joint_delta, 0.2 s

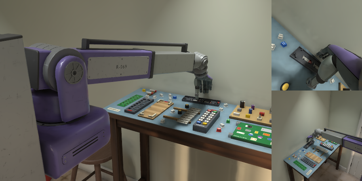R joints 9 80 260 13 -45 -22, 879 -88 49, 0 0 -100, 99 11 0, 84, tips 15 -2 122, 21 97 121, 4 97 123, -12 98 120, -28 96 101. Torso joints 681. Base. Camera -411 -571 559, 78 53 -34, 55 -83 -3

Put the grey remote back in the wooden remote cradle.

R500497501501505498501t500500500i500500501m500500500r500500500l500499500 B500500500
